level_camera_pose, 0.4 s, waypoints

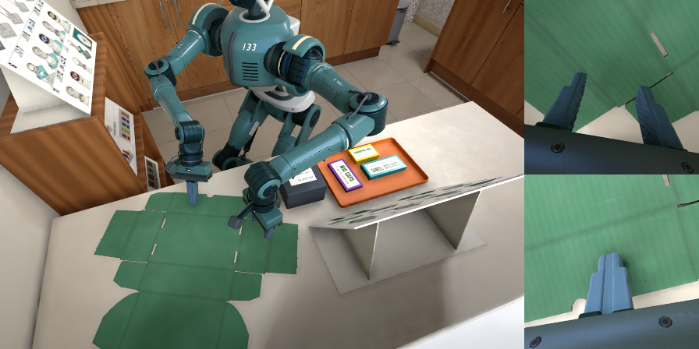R -240 700 474, -9 88 -47, -98 0 17, 0. L -31 672 365, -5 100 3, -53 -5 84, 50. Base. Camera 717, -3 78 63, 100 4 0
R440675368491588453402500517000 L492668341495600503447495584050 B500500500

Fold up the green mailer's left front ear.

R441678368493589454401500517000 L493667349491600502407491537050
